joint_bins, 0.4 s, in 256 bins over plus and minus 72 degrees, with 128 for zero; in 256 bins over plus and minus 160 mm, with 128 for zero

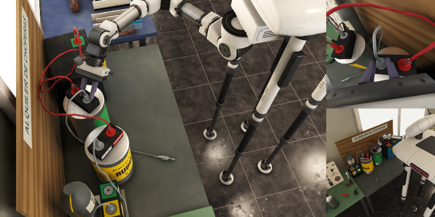R joints 64 91 -84 103 -77 54 164, 823 15 310, 42 54 -73, 79 -61 0, 30. Torso joints 665. Base. Camera 708 740 1305, -13 -51 -85, -97 24 0

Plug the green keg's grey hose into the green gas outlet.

130 129 129 129 130 130 126 84 128 128 128 128
